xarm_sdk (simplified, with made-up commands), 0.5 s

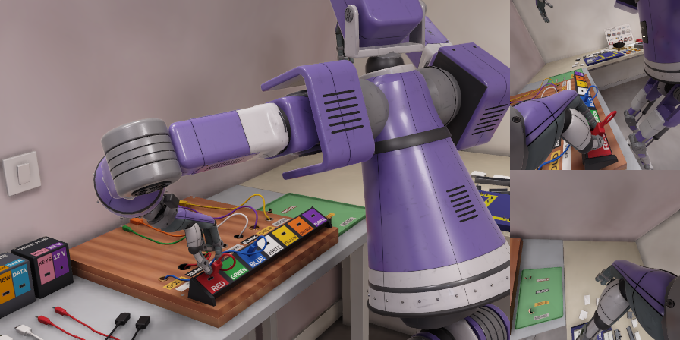R 561 -368 437, -44 18 -88, 83 -29 -47, 96, tips 15 -12 123, 21 106 124, 4 106 125, -13 107 122. L 224 294 110, -33 -15 -93, -37 93 -2, 7, tips 14 -32 124, 15 -62 126, 7 -45 62, -10 -44 55. Base. Camera -771 824 645, 80 -52 -29, -55 -83 -5
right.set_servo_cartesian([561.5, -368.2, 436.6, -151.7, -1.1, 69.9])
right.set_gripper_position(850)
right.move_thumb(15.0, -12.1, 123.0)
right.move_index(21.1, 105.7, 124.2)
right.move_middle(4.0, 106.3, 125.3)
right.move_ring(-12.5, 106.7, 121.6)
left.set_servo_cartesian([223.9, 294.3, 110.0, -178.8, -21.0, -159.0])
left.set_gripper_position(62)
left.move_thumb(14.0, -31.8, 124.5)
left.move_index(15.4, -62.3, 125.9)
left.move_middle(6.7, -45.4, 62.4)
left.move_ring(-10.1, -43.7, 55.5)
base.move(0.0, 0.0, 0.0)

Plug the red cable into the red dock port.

right.set_servo_cartesian([561.6, -368.1, 436.5, -151.7, -1.1, 69.9])
right.move_thumb(14.9, -12.0, 123.1)
left.set_servo_cartesian([229.6, 296.3, 99.1, -177.3, -21.9, -159.9])
left.set_gripper_position(0)
left.move_thumb(16.6, -46.5, 119.5)
left.move_index(18.4, -46.2, 120.9)
left.move_middle(6.6, -45.4, 62.4)
left.move_ring(-10.1, -43.8, 55.5)
